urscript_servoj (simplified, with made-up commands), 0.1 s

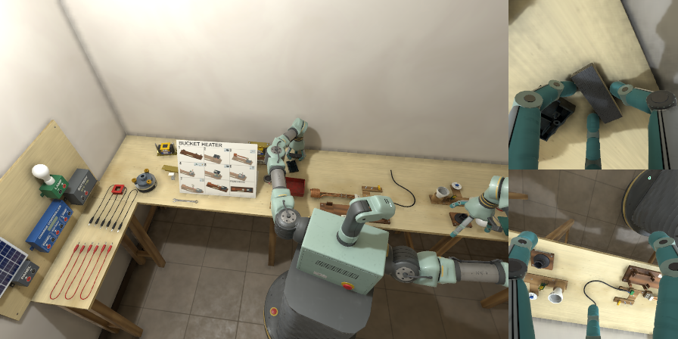R joints 154 76 -124 112 -123 145 69, 330 -438 256, 0 0 -100, 0 100 0, 142, tips 0 -82 147, 71 41 147, -71 41 147. L joints 89 32 -96 47 -117 101 -6, 645 344 15, 0 0 -100, 98 19 0, 50, tips 0 33 147, 29 -16 147, -29 -17 147. Torso joints 264. Base. Camera -512 104 1300, 58 26 -77, 38 -92 -2
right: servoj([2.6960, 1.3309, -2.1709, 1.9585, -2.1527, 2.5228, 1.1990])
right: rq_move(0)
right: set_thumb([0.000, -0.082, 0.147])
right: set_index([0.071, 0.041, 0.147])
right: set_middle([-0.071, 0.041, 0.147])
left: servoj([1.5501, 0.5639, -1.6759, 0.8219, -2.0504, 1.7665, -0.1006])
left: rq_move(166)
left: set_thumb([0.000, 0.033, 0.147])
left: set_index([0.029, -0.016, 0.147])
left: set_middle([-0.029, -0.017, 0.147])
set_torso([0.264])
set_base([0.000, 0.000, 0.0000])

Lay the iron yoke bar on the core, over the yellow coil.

left: rq_move(212)
left: set_thumb([0.000, 0.025, 0.147])
left: set_index([0.021, -0.012, 0.147])
left: set_middle([-0.022, -0.013, 0.147])
set_base([0.000, 0.000, -0.0001])
